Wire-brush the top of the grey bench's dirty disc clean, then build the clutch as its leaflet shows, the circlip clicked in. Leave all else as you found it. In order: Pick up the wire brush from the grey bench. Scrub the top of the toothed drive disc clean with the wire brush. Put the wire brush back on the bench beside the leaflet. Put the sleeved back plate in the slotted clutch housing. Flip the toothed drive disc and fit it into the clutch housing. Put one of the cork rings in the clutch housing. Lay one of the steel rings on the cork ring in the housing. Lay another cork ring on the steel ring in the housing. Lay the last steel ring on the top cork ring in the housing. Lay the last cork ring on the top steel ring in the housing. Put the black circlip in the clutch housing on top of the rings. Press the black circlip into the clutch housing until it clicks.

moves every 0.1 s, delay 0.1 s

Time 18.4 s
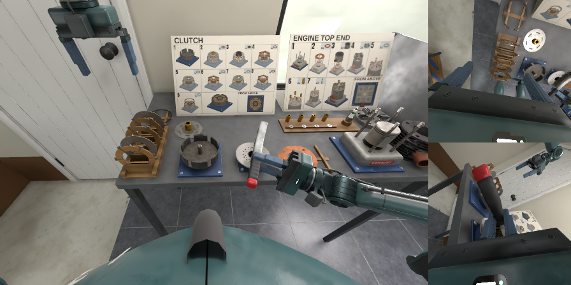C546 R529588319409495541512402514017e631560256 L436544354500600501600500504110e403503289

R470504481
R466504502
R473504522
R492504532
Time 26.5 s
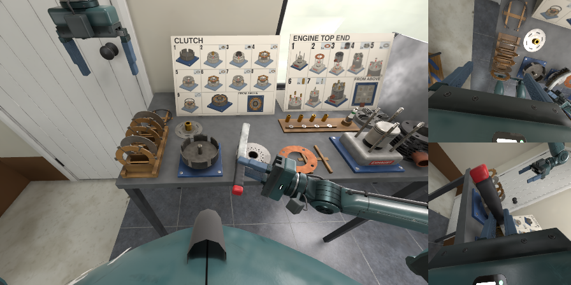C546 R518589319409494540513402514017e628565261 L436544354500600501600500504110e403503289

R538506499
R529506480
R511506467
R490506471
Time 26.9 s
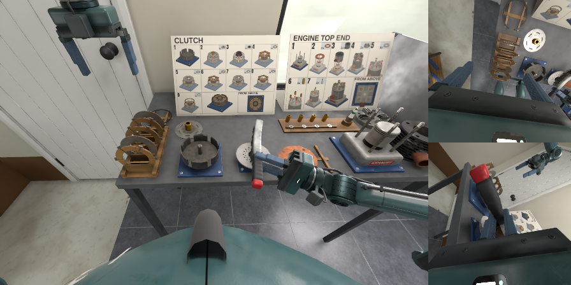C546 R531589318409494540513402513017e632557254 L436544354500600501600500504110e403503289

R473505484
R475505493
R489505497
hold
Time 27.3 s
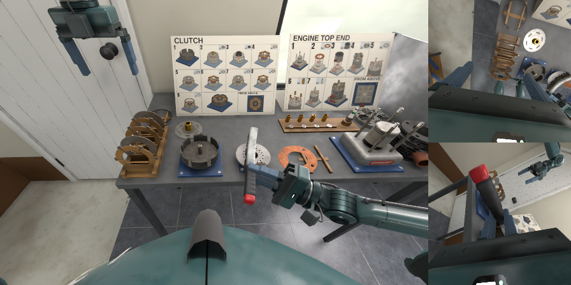C546 R523589312409494541512402514017e631561255 L436545354500600500600500504110e403503289

hold
R501505502
R504505511
R507506523
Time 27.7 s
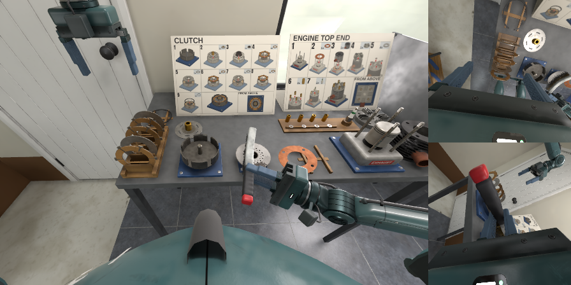C546 R523589313409494541513402514017e630561256 L436544354500600501600500504110e403503289

R507506533
R504505528
R499506503
R494506476
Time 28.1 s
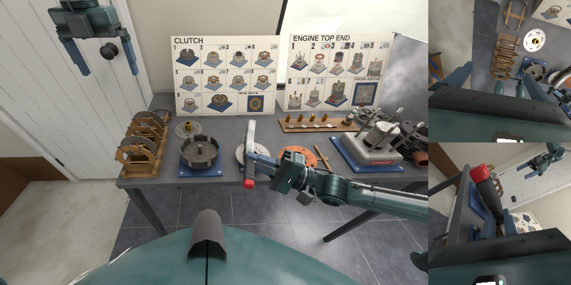C546 R524589323409494540513402514017e629562260 L436545354500600501600500504110e403503289

R491506463
R493505471
R498505500
R503506525
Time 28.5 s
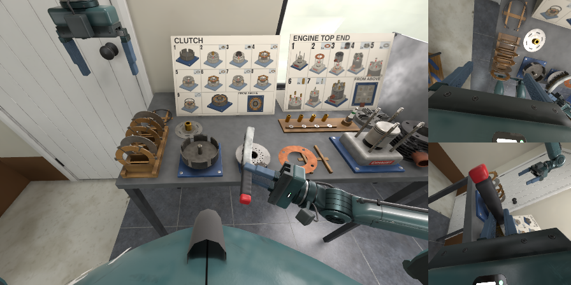C546 R521589312409494541512402514017e630563255 L436544354500600501600500504110e403503289

R506506536
R506506529
R502506502
R497506477
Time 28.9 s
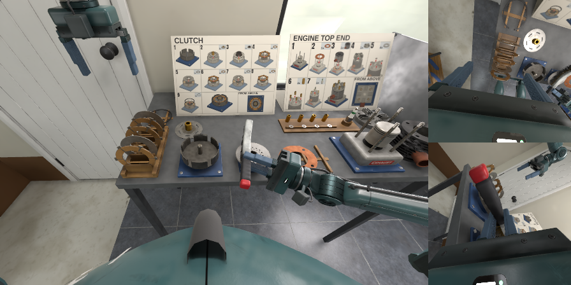C546 R522589323409494540513402514017e628563261 L436545354500600501600500504110e403503289

R494506465
R496506471
R502505499
R507506524
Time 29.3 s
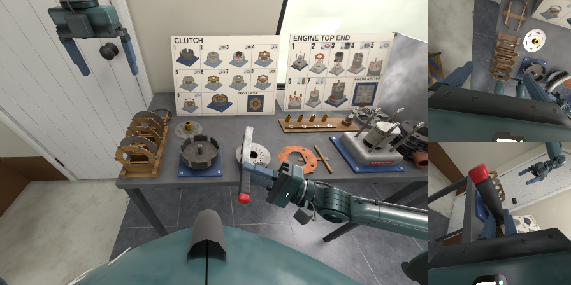C546 R520589312409494541513402513017e630564255 L436544354500600501600500504110e403503289

R509506536
R508506529
R505507501
R500507475
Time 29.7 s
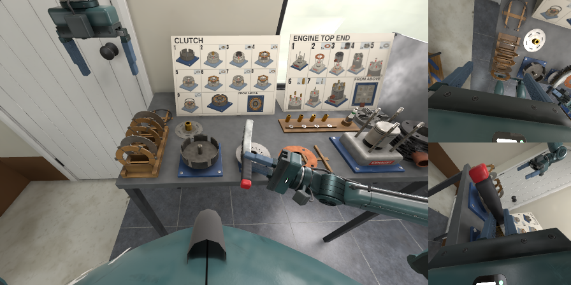C546 R523589323409494540513402514017e629564259 L436545354500600501600500504110e403503289

R497506462
R499506470
R504506499
R509506525
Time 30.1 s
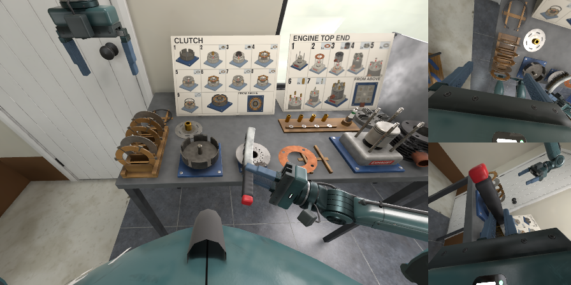C546 R522589312409494541512402513017e630563254 L436544354500600501600500504110e403503289

R512506538
R511506530
R506506501
R500507474
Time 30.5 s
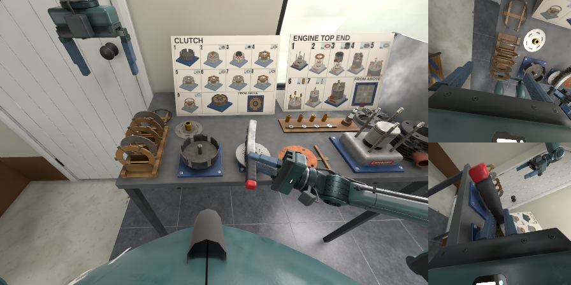C546 R526589323408494540513402514017e629562259 L436544354500600501600500504110e403503289

R497506461
R499505470
R505506499
R510506525
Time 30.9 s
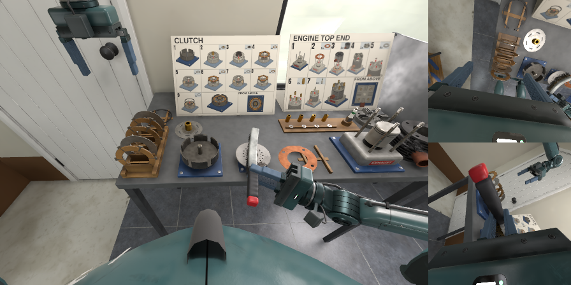C546 R525589311409494540513402514017e632561252 L436544354500600501600500504110e403503289

R512507538
R511506531
R506506502
R501507477
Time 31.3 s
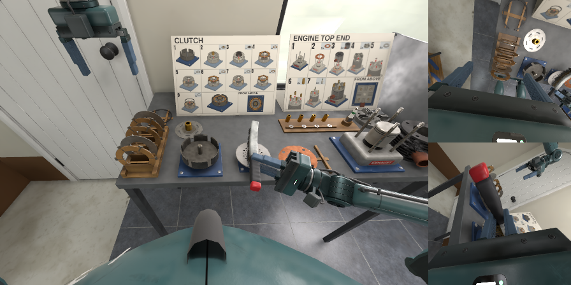C546 R528589322408494540513402514017e631561256 L436544354500600501600500504110e403503289

R497507464
R498505472
R501506498
R506506523
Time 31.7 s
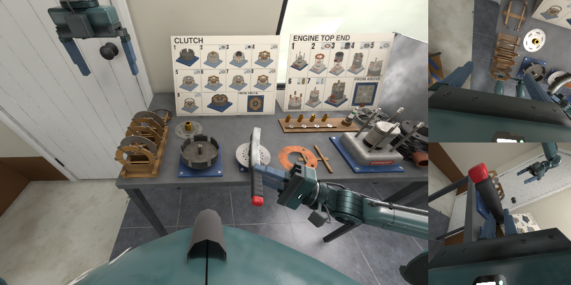C546 R527589311409494541513402513017e632560251 L436544354500600501600500504110e403503289

R508506536
R507506529
R502506502
R496506477
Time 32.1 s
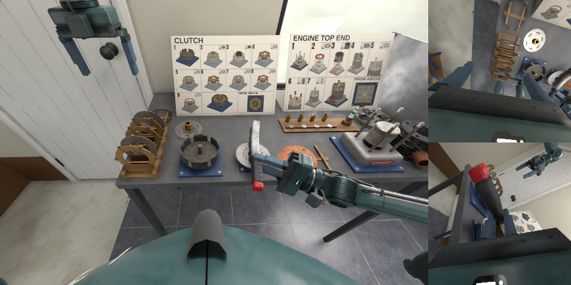C546 R529589322408494540513402514017e631561256 L436544354500600501600500504110e403503289

R493506464
R494505472
R498506499
R503505525
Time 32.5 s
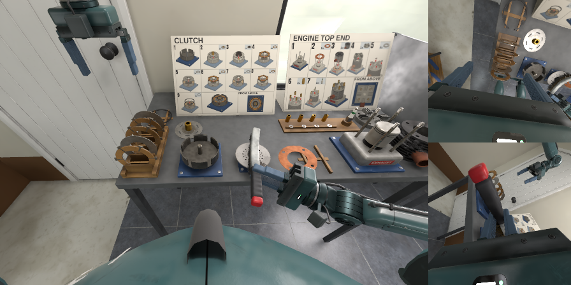C546 R526589311409494541512402513017e632560251 L436544354500600501600500504110e403503289

R506506538
R504506531
R499506503
R494507478
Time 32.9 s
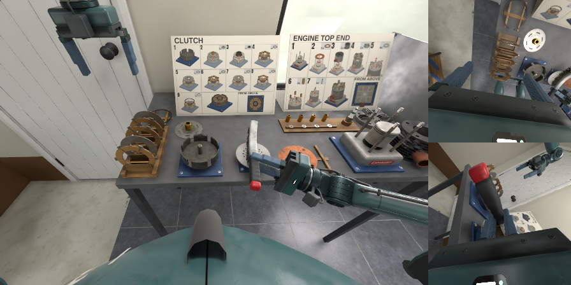C546 R527589322408494540513402514017e630563257 L436544354500600501600500504110e403503289

R491506467
R492505472
R496505484
hold
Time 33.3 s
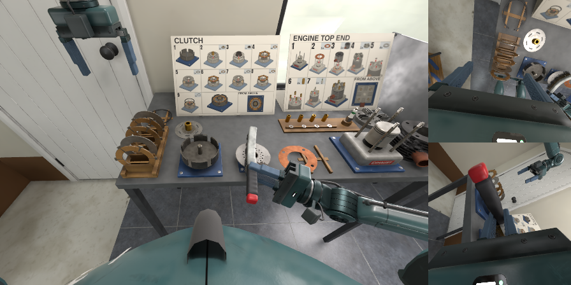C546 R524589312409494541512402513017e631563252 L436544354500600501600500504110e403503289

hold
hold
R511506495495500496500
R526506489494500492500
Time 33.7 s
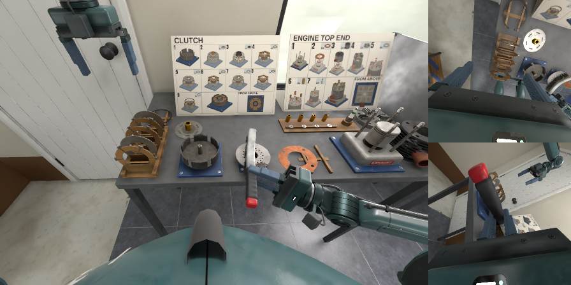C546 R525589310409496540511402514017e632561250 L436545354500600500600500504110e403503289

R533506501495501492500
R531505521
R517504535
R498504540
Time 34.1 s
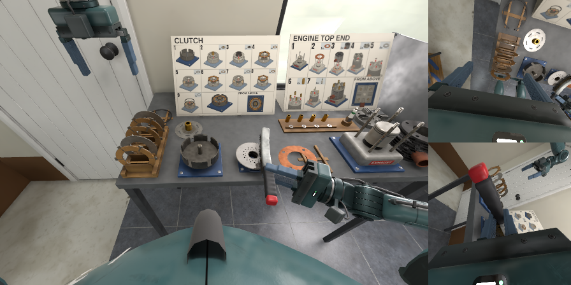C546 R536589314409503540504401516017e634552248 L436544354500600501600500504110e403503289

R479505532
R465506518
R463506497
R468506477
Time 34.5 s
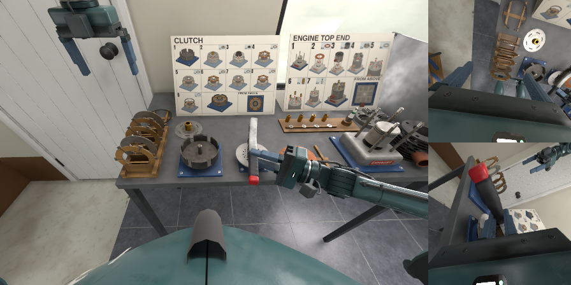C546 R525589325409503541504401515017e630562257 L436544354500600501600500504110e403503289

R485507464
R504506459
R524505468
R537504483
